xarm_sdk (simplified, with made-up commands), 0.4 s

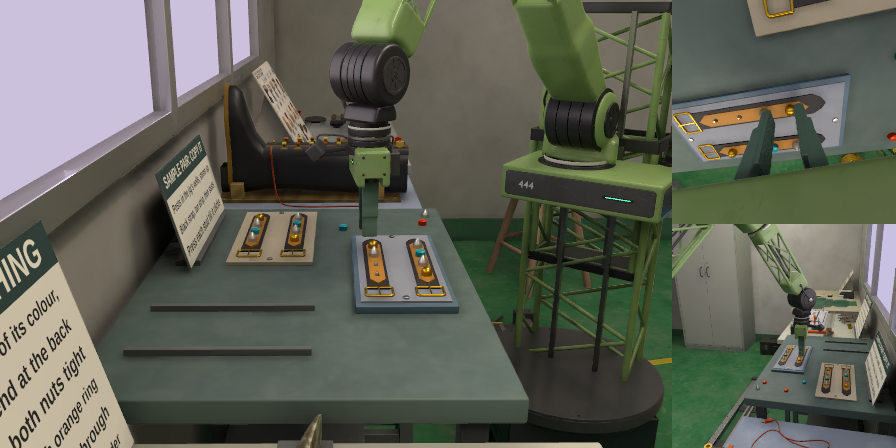R 833 -41 846, 0 0 -100, -73 -69 0, 26. Base. Camera 1649 550 1181, -74 -60 -30, -62 78 0
arm.set_servo_cartesian([833.3, -41.5, 846.3, -180.0, -0.1, -46.5])
arm.set_gripper_position(214)
base.move(0.0, 0.0, 0.0)

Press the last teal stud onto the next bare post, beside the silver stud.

arm.set_servo_cartesian([775.8, -114.8, 847.5, -180.0, -0.1, -46.5])
